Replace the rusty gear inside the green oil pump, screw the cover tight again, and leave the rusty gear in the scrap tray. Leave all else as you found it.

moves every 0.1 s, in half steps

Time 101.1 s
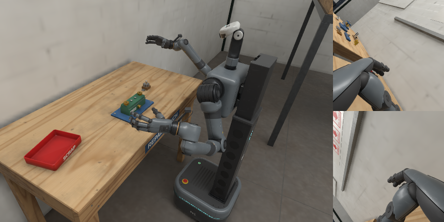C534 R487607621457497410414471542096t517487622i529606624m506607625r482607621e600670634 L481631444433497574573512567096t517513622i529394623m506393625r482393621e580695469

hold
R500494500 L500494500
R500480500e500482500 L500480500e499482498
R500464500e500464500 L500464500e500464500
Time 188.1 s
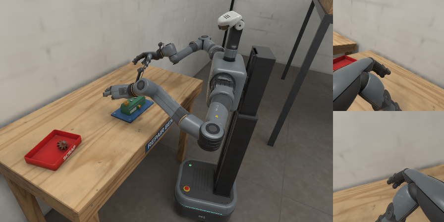C534 R464635587441558444431500573091t517493623i528600625m506600625r487540567e578612654 L443634491471559575594502534088t517507624i528404627m506400625r487460567e547628406

R498508521 L494514482511484494500
R499504508 L497506492
hold
hold
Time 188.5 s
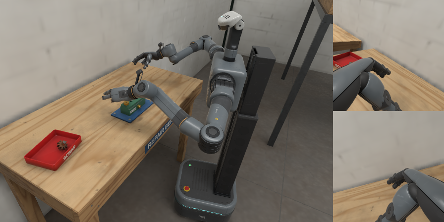C534 R464636589441558444432500573091t517493623i528600625m506600625r487540567e580612654 L442636490468557576592500539088t517507624i528404627m506400625r487460567e548632406

L500500500
hold
hold
hold
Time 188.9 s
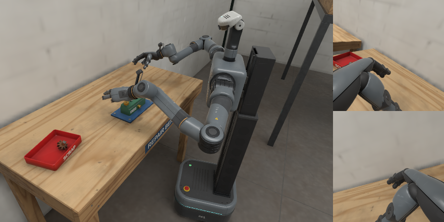C534 R464636589441558444432500573091t517493623i528600625m506600625r487540567e580612654 L442636490469557576592500539088t517507624i528404627m506400625r487460567e548632406

hold
hold
hold
hold
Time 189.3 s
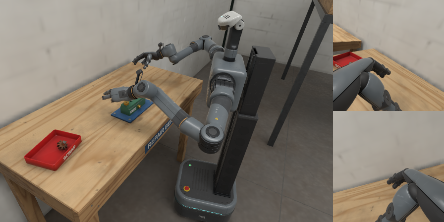C534 R464636589441558444432500573091t517493623i528600625m506600625r487540567e580612654 L442636490469557576592500539088t517507624i528404627m506400625r487460567e548632406

done
